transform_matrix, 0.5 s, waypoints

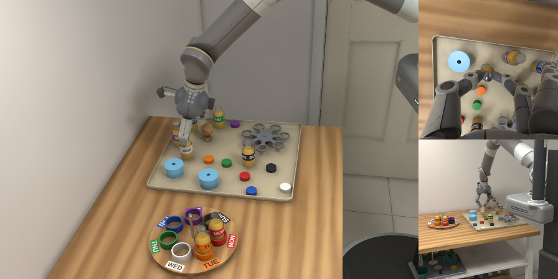R 759 -102 88, 24 -9 -97, -18 -98 5, 16, tips 0 -22 175, 30 114 166, 0 17 178, -30 116 163. Camera 649 1055 864, 3 -82 -57, -100 2 -8
matrix: 0.952 -0.184 0.245 0.759 -0.166 -0.982 -0.093 -0.102 0.257 0.048 -0.965 0.088; gripper: 0.016; thumb: 0.000 -0.022 0.175; index: 0.030 0.114 0.166; middle: 0.000 0.017 0.178; ring: -0.030 0.116 0.163

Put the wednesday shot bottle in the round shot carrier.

matrix: 0.952 -0.184 0.245 0.759 -0.166 -0.982 -0.093 -0.096 0.258 0.048 -0.965 0.130; gripper: 0.001; thumb: 0.000 -0.009 0.170; index: 0.030 0.099 0.175; middle: 0.000 -0.003 0.168; ring: -0.030 0.102 0.172
